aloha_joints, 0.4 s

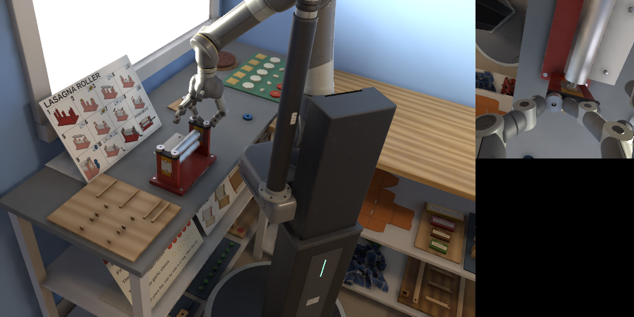R joints 11 5 46 130 -20 56 -28, 368 202 1028, -2 -2 -100, 61 79 -3, 19, tips 0 -23 175, 30 98 175, 0 19 178, -30 99 175. Torso joints 778. Base. Camera -829 659 1870, 71 -35 -62, -39 -92 8
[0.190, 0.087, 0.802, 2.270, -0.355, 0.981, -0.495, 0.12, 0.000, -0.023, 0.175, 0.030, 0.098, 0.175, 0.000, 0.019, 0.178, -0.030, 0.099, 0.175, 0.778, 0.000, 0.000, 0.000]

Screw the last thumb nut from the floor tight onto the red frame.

[0.132, 0.070, 0.724, 2.280, -0.309, 0.964, 0.271, 0.03, 0.000, -0.016, 0.173, 0.030, 0.095, 0.177, 0.000, 0.007, 0.173, -0.030, 0.094, 0.176, 0.778, 0.000, 0.000, 0.000]
